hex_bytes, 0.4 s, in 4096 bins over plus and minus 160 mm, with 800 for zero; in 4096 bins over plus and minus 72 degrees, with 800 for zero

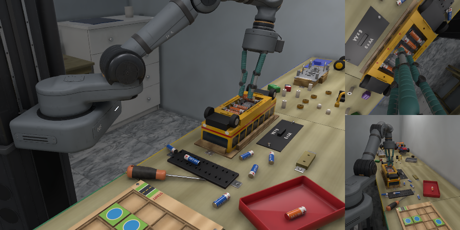R 243 326 861, -17 97 -19, -68 -26 -69, 22. Base. Camera 461, 0 42 91, 100 0 0

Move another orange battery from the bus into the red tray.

BC4A688A484D7ACB14FFA800800800
